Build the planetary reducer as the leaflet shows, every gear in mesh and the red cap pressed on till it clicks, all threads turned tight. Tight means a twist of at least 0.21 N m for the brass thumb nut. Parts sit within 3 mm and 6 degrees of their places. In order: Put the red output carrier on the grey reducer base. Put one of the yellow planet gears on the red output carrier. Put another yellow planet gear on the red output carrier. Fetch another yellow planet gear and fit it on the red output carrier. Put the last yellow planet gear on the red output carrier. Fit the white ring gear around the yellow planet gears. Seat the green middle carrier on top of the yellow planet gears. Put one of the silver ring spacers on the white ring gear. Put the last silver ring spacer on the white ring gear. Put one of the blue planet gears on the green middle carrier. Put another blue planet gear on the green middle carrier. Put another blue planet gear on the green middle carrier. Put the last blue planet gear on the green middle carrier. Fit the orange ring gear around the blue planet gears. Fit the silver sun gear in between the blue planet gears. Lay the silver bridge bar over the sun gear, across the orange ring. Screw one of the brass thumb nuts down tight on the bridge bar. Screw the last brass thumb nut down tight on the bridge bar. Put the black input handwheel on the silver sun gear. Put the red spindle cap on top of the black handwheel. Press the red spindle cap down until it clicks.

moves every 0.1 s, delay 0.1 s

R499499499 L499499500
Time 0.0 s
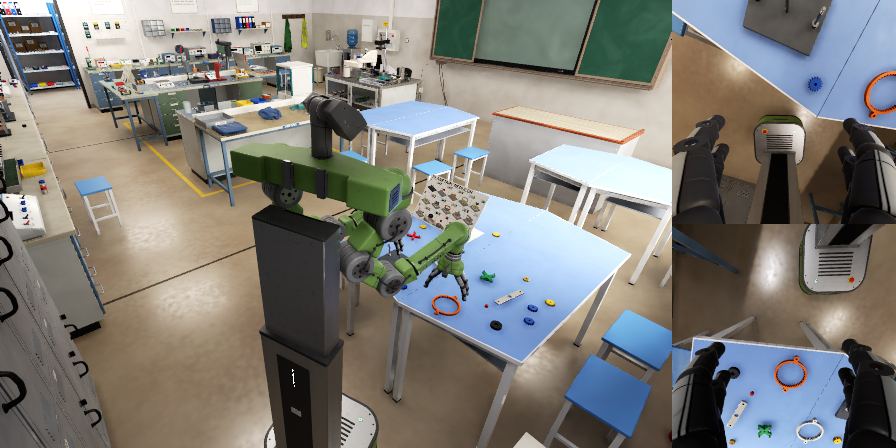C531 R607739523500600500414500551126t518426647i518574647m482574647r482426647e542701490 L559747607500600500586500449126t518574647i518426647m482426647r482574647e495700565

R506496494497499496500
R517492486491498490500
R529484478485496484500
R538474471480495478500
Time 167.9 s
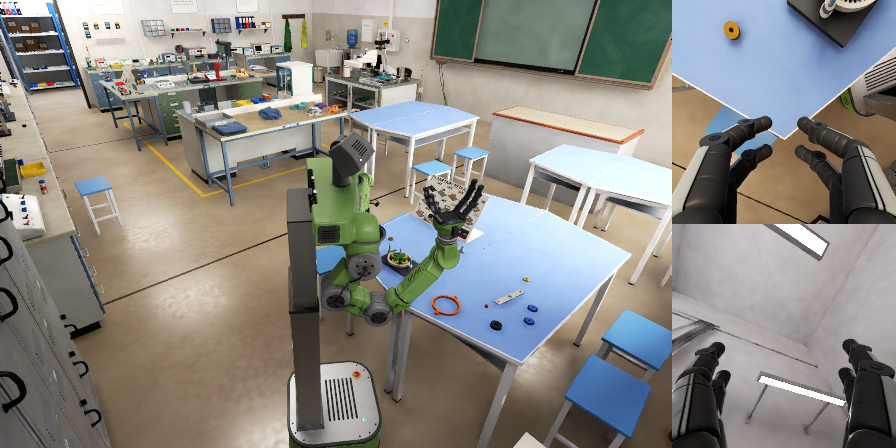C531 R582618490492401491402509481126t518426647i518574647m482574647r482426647e538737491 L536769702500600500467500406027t519522647i518479646m482479647r482521647e522734630

B461536491
B467531493
B472525494
B479519495
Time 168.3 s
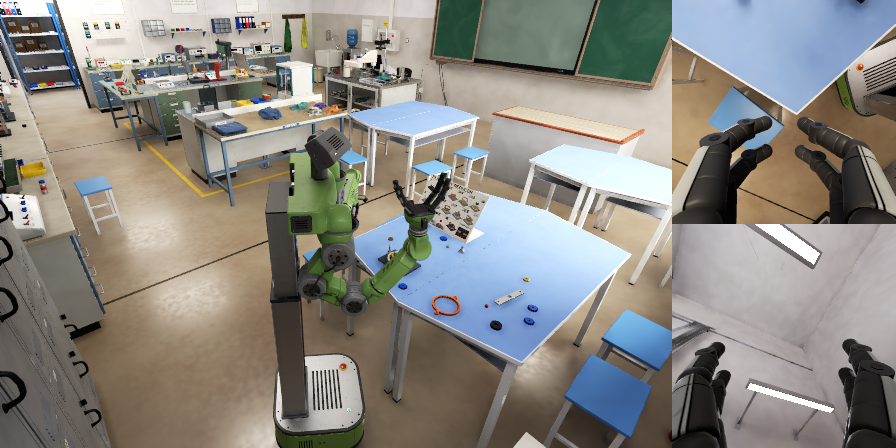C531 R563618500492401491402509484126t518426647i518574647m482574647r482426647e518737504 L522769714500600500464500407027t519522647i518479646m482479647r482521647e505734643

B486512497
B494506499
B500505499
B506512497
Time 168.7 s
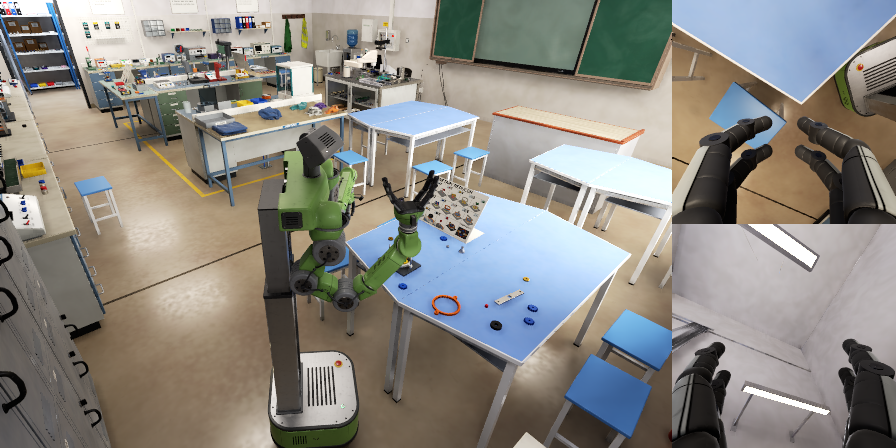C531 R557618504492401491402509484126t518426647i518574647m482574647r482426647e510737509 L518769717500600500464500407027t519522647i518479646m482479647r482521647e499734648

B512523495
B517534493
B521543491
B524550490
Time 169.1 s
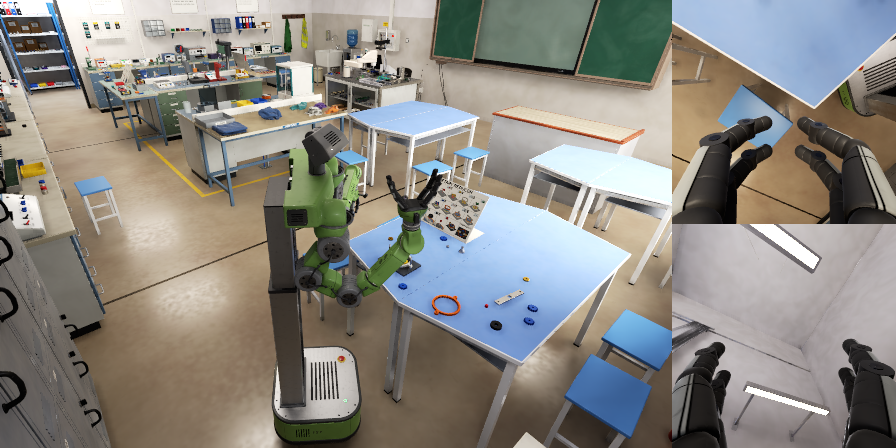C531 R561618511492401491401509486126t518426647i518574647m482574647r482426647e513737517 L526768726500600501462501407027t519522647i518479646m482479647r482521647e504734656

L500501502 B527554489
B529557488
B529557488
B528555488
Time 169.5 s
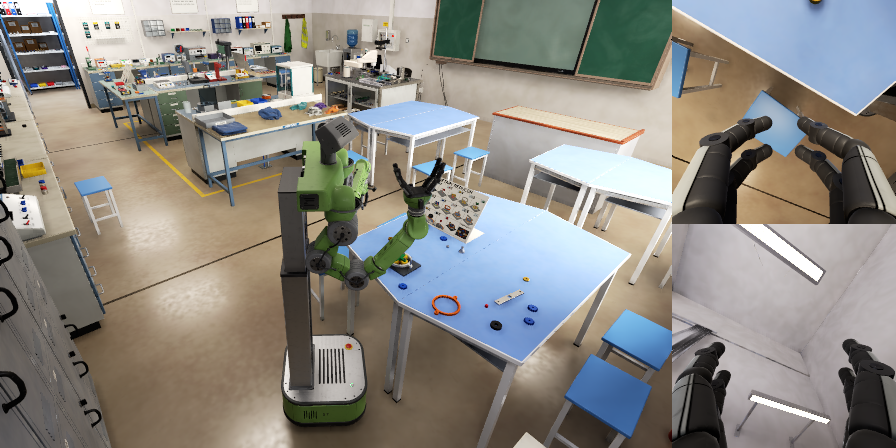C531 R570618534492401491401509489126t518426647i518574647m482574647r482426647e522737539 L541769750500600500459500409027t519522647i518479646m482479647r482521647e517734678

B526552489
B523546491
B519539492
B514530494
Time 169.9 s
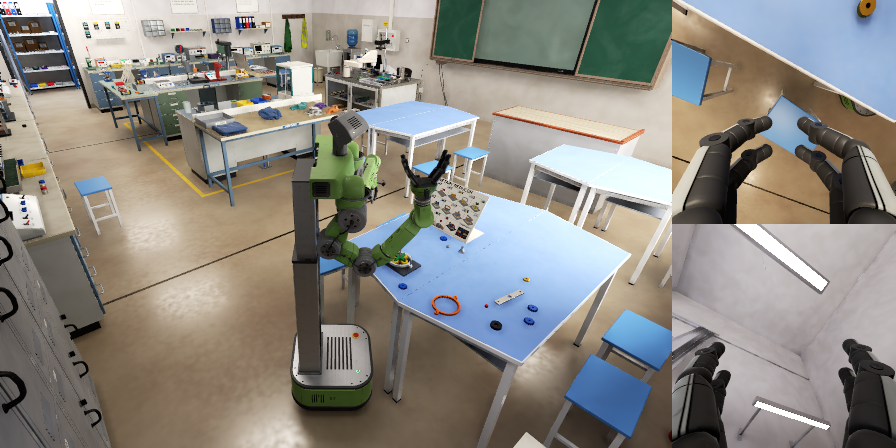C531 R579618554492401492401509492126t518426647i518574647m482574647r482426647e530737560 L556769770499600500456500410027t519522647i518479646m482479647r482521647e530734699

B509519496
B504508498
hold
hold
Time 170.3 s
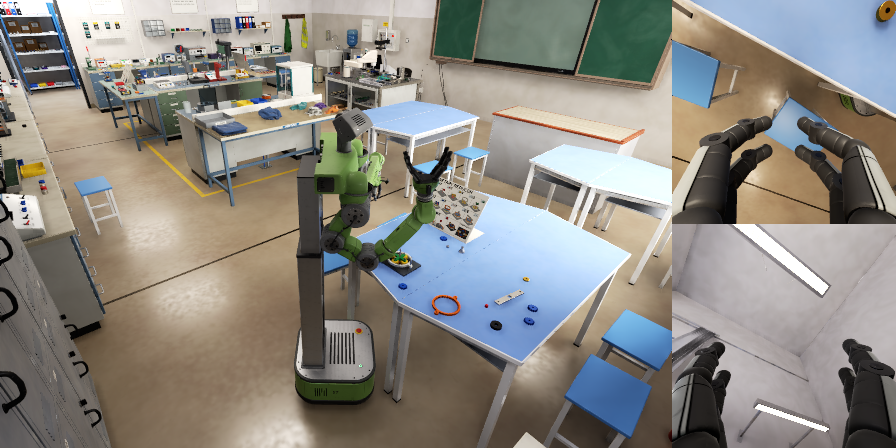C531 R581618560491401492401509493126t518426647i518574647m482574647r482426647e534737569 L561769776500600500455500411027t519522647i518479646m482479647r482521647e536734708

hold
hold
hold
hold
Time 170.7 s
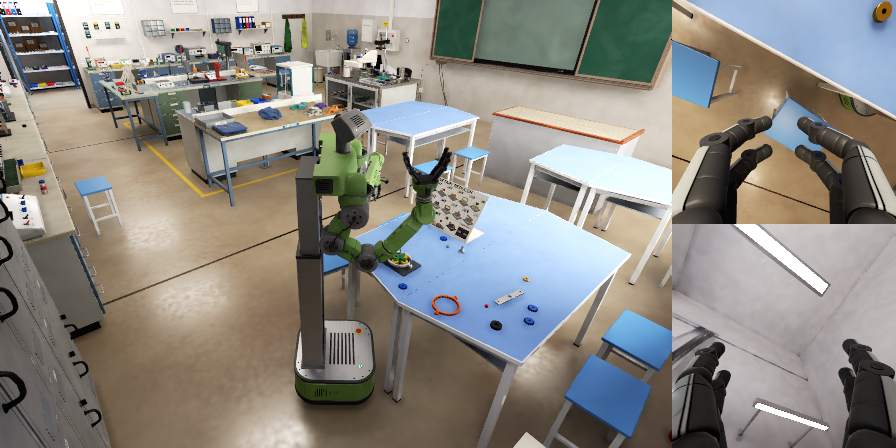C531 R581618559491401492401509493126t518426647i518574647m482574647r482426647e534737568 L561768775500600500455500410027t519522647i518479646m482479647r482521647e536734708

hold
hold
L508501491500502500500t500501500i500499500m500499500r500501500
Re500501500 L520504483500504500500e505500489
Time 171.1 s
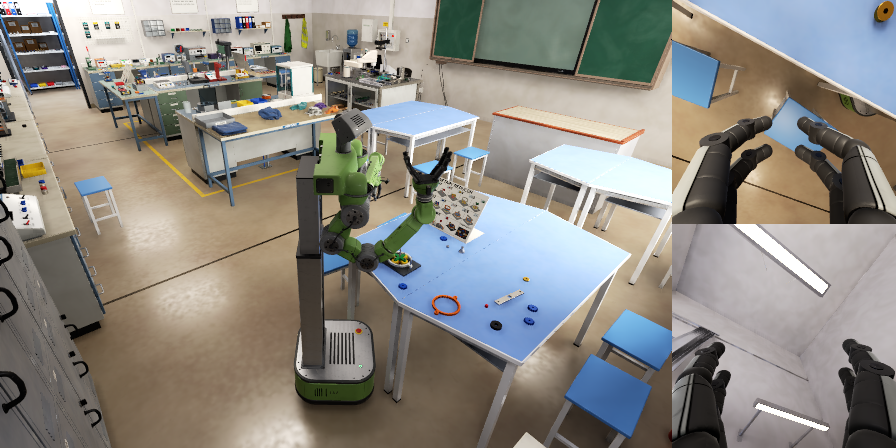C531 R581618559491401492401509493126t518426647i518574647m482574647r482426647e534737569 L561769775500600500455500411027t519522647i518479646m482479647r482521647e536734708

L532507475500507500500
L539509470500509500500
L542511466500511500500
L543510466500513499500
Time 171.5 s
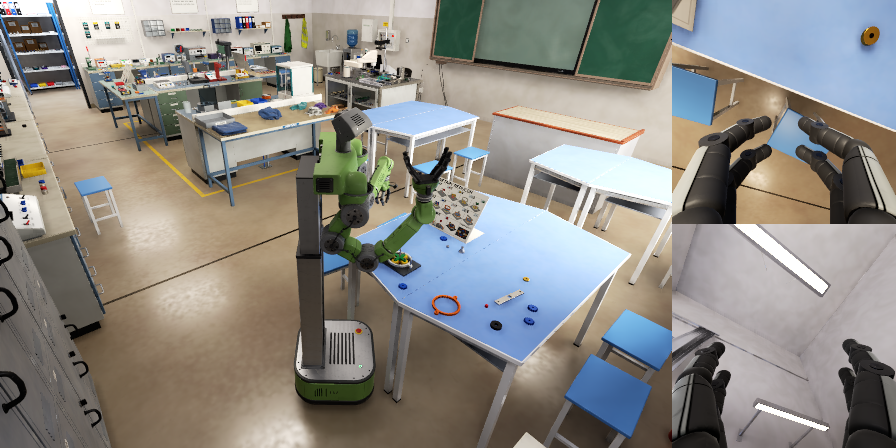C531 R581618559491401492401509493126t518426647i518574647m482574647r482426647e534737569 L576772764499600500446500416029t519523647i518478647m482478647r482522647e539736702

L542510466500514499500
L542509467500515499500
L542509467499515499500
L543510466499516499500
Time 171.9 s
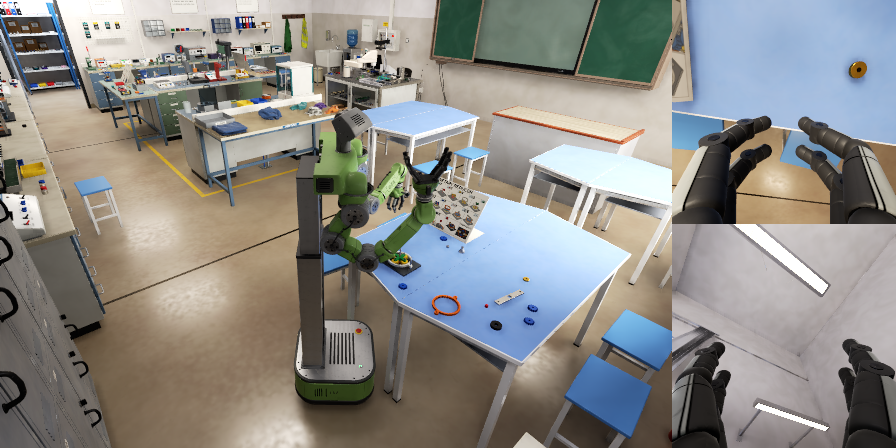C531 R581618559491401492401509493126t518426647i518574647m482574647r482426647e534737569 L594777750499600501429500429029t519523647i518478647m482478647r482522647e545740697

L542510466500517499500
L542510467500517499500
L542509467500517499500
L542509467500517499500
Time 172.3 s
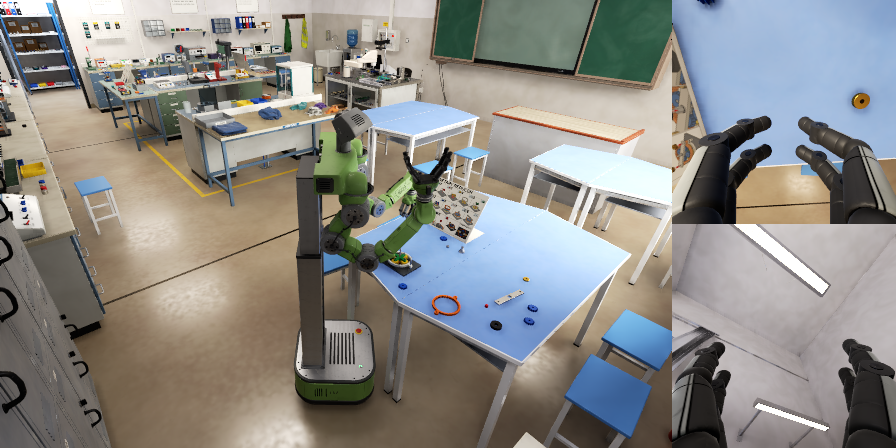C531 R581618559491401492401509493126t518426647i518574647m482574647r482426647e534737569 L613782736499600500414500448029t519523647i518478647m482478647r482522647e552742693

L542509467500517499500
L542510467500516499500
L542510466500516499500
L543509466499515499500
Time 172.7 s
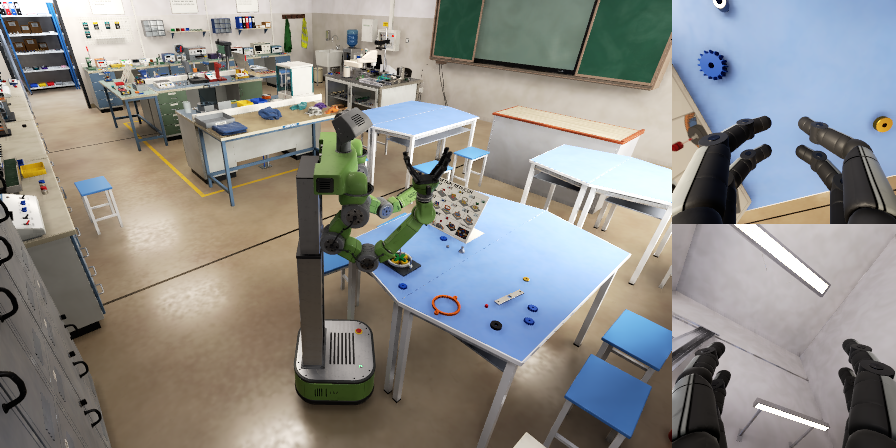C531 R581618559491401492401509493126t518426647i518574647m482574647r482426647e534737569 L631786722499600501404499470029t519523647i518478646m482478647r482522647e562742690

L543509467500514499500
L543509467500513499500
L542509467500512498500
L540508469500511498500
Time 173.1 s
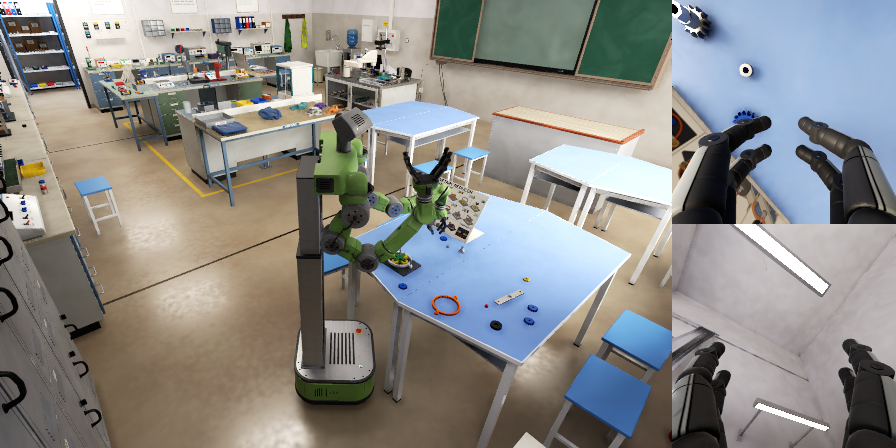C531 R581618559492401492401509493126t518426647i518574647m482574647r482426647e534737569 L649791708499600500400499490029t519523647i518478646m482478647r482522647e575737686

L532507475500508499500
L523504483500504499500
L511501492
L503499498
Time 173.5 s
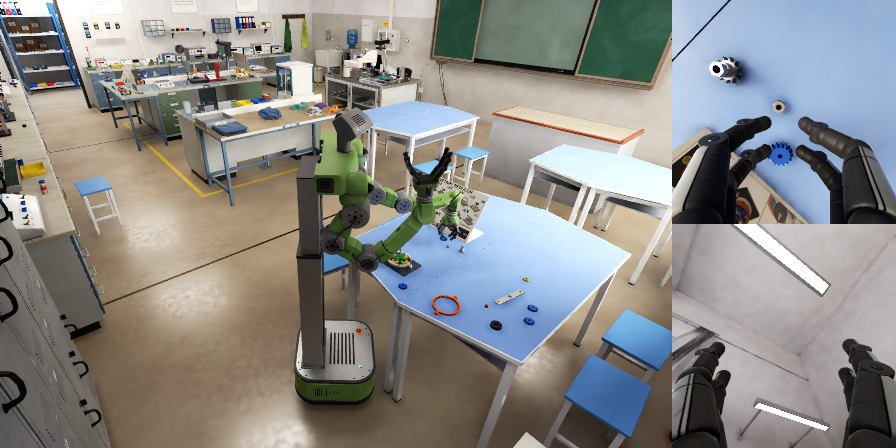C531 R581618559492401492401509493126t518426647i518574647m482574647r482426647e534737569 L662794699499600501400499500029t519523647i518478646m482478647r482522647e586729683

hold
Le499489500
L499499500500501499500
hold
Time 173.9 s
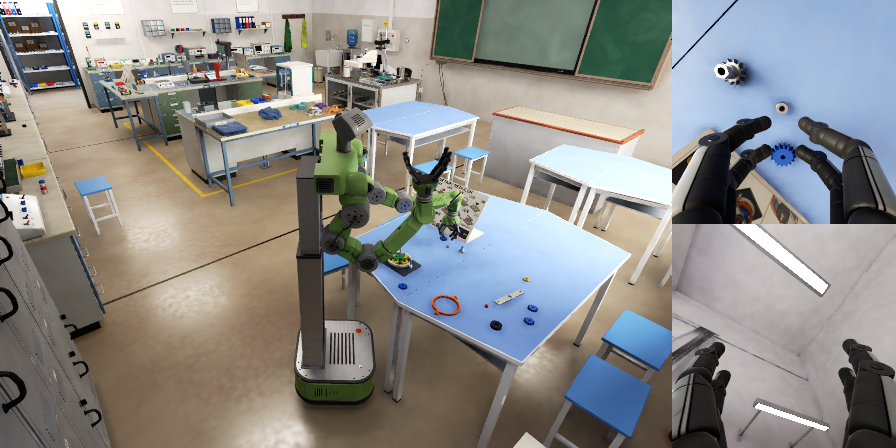C531 R581618559491401492401509493126t518426647i518574647m482574647r482426647e534737569 L662794699500600501400500500029t519523647i518478646m482478647r482522647e587728682

hold
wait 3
L499500501
hold
hold
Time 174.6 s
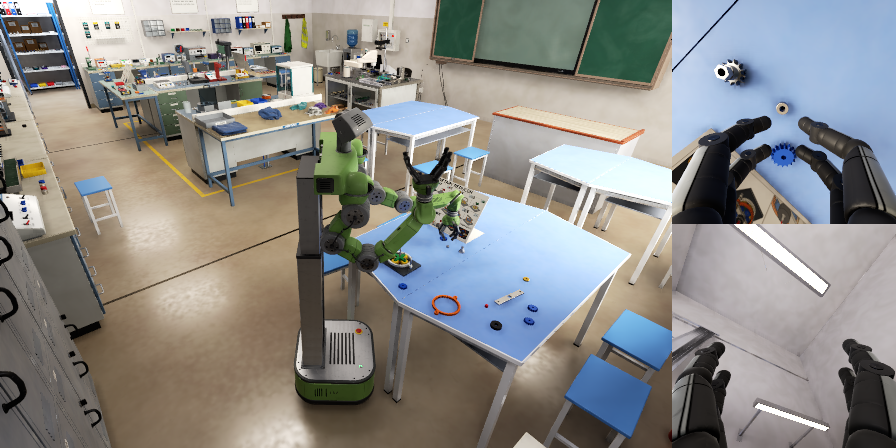C531 R581618559491401492401509493126t518426647i518574647m482574647r482426647e534737569 L662794699500600501400500501029t519523647i518478646m482478647r482522647e586729683

hold
L500513497499499500500
L501526496
L501526497
